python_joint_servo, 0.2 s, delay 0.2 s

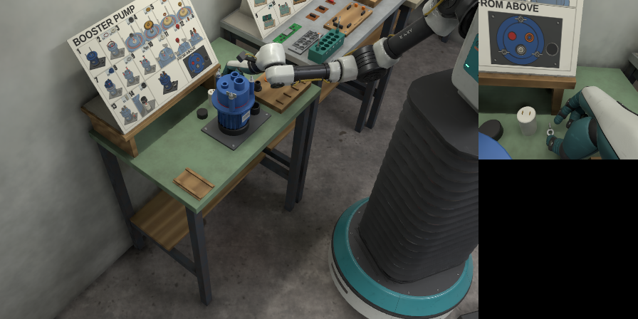R joints 23 24 75 -9 -61 88, 579 -490 824, 48 11 -87, 21 -98 0, 10, tips 15 29 124, 15 64 125, 6 44 74, -10 40 66, -21 39 59. Torso joints 333. Base. Camera 933 649 1898, -21 -60 -77, -94 33 0
arm.servo_j([0.402, 0.411, 1.312, -0.149, -1.070, 1.540])
arm.gripper.move(0.010)
arm.move_thumb(0.015, 0.029, 0.124)
arm.move_index(0.015, 0.064, 0.125)
arm.move_middle(0.006, 0.044, 0.074)
arm.move_ring(-0.010, 0.040, 0.066)
arm.move_little(-0.021, 0.039, 0.059)
torso.move(0.333)
base.move(0.000, 0.000, 0.000)

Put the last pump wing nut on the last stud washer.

arm.servo_j([0.397, 0.417, 1.301, -0.147, -1.053, 1.545])
arm.gripper.move(0.011)
arm.move_thumb(0.015, 0.028, 0.124)
arm.move_index(0.014, 0.066, 0.125)
arm.move_middle(0.006, 0.043, 0.074)
arm.move_little(-0.021, 0.039, 0.060)
